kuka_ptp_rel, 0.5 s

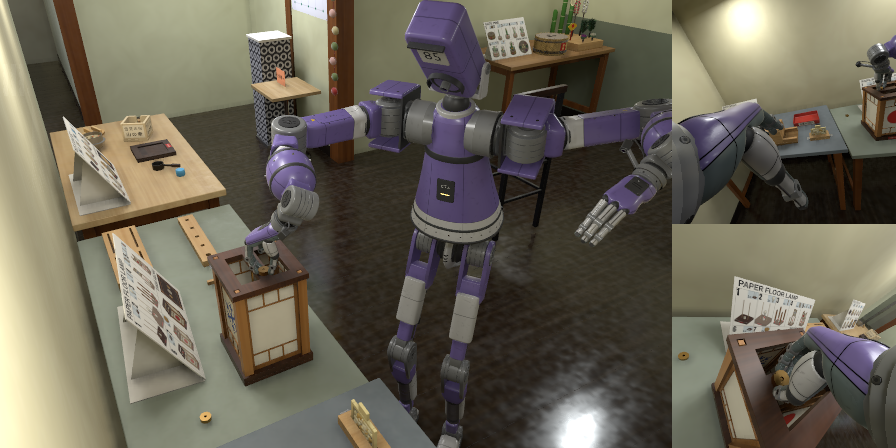R joints 103 38 -100 83 62 -102 126, 537 -285 311, 0 1 -100, 13 -99 -1, 19, tips 13 27 124, 24 62 125, 6 61 125, -10 43 55. L joints 86 124 -67 119 139 -50 -23, 288 401 489, 17 -38 -91, -95 20 -26, 96, tips 15 12 123, 21 -106 124, 4 -106 125, -13 -107 122. Torso joints 521. Base. Camera 1410 438 1095, -74 -44 -51, -50 87 -2

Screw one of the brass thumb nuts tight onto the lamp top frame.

R: PTP_REL {A1 4.53, A2 -4.51, A3 -7.97, A4 -7.14, A5 10.48, A6 0.00, A7 8.94}
R: GRIP(23.1)
R: SET_thumb({thumb_x -3.6, thumb_y -17.3, thumb_z 4.3})
R: SET_index({index_x 1.6, index_y 11.4, index_z 2.6})
R: SET_middle({middle_x 0.0, middle_y 5.1, middle_z 1.2})
L: PTP_REL {A1 0.29, A2 0.30, A3 0.15, A4 0.08, A5 0.24, A6 -0.20, A7 -0.10}
SET_torso({t1 -1.1})
